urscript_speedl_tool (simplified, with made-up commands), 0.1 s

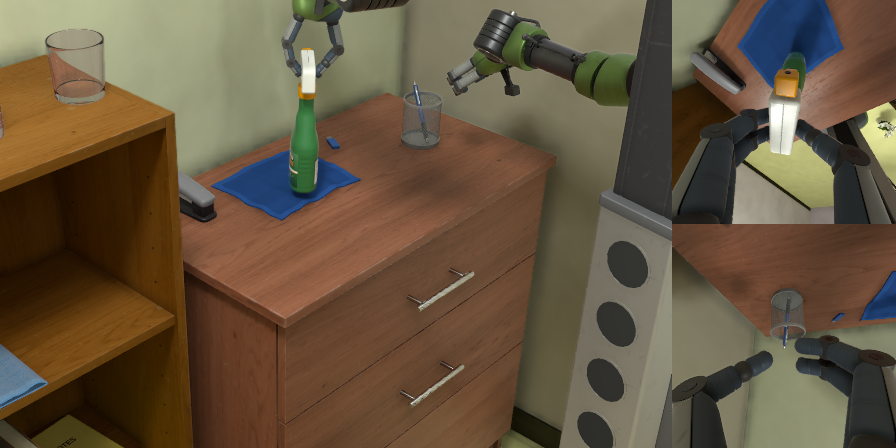R 276 819 1945, -38 73 56, -80 5 -60, 21, tips 0 -20 129, 12 19 131, -12 19 131. L -31 730 1787, -13 97 -20, 99 14 5, 18, tips 0 18 145, 12 -17 147, -12 -17 147. Camera 994, 1 51 86, 100 -3 0

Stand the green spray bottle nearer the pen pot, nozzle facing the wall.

right: speedl(in_tool([0.000, 0.000, 0.000, 0.00, 0.00, 0.00]), a=5)
right: rq_move(212)
right: set_thumb([0.000, 0.000, 0.000])
right: set_index([0.000, 0.000, 0.000])
right: set_middle([0.000, 0.000, 0.000])
left: speedl(in_tool([-0.135, 0.087, 0.020, -0.32, -0.31, -1.00]), a=5)
left: rq_move(249)
left: set_thumb([0.000, 0.000, 0.000])
left: set_index([0.000, 0.000, 0.000])
left: set_middle([0.000, 0.000, 0.000])
